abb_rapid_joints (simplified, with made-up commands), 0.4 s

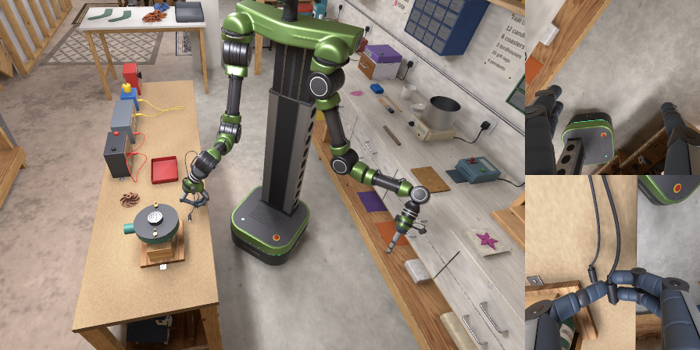R joints -20 18 93 -32 -88 -116, 602 -76 901, 8 11 -99, -69 72 3, 6, tips 0 -14 127, 12 7 130, -12 11 130. L joints 84 22 78 44 -96 93, 227 740 847, 8 6 -100, 99 -15 7, 126, tips 0 75 145, 12 -74 147, -12 -74 147. Torso joints 638. Base. Camera 1210 597 1972, -62 -35 -70, -54 84 5
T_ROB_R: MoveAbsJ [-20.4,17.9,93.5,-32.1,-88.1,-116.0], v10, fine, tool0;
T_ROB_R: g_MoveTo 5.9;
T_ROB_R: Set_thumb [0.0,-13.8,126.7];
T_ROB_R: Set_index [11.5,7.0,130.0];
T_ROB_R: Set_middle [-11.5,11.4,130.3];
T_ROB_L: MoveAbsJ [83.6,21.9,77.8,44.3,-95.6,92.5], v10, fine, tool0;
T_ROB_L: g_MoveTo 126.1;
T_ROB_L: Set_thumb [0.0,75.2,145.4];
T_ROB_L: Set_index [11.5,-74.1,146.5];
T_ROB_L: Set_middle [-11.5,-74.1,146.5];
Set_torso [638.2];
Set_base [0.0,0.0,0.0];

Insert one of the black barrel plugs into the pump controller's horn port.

T_ROB_R: MoveAbsJ [-13.8,3.7,116.0,-34.8,-85.8,-114.5], v300, fine, tool0;
T_ROB_R: g_MoveTo 0.0;
T_ROB_R: Set_thumb [0.0,-3.8,121.5];
T_ROB_R: Set_index [11.5,-2.7,124.4];
T_ROB_R: Set_middle [-11.5,1.9,125.3];
T_ROB_L: MoveAbsJ [83.5,22.0,77.7,44.2,-95.6,92.5], v10, fine, tool0;
Set_base [-0.1,-0.1,0.0];
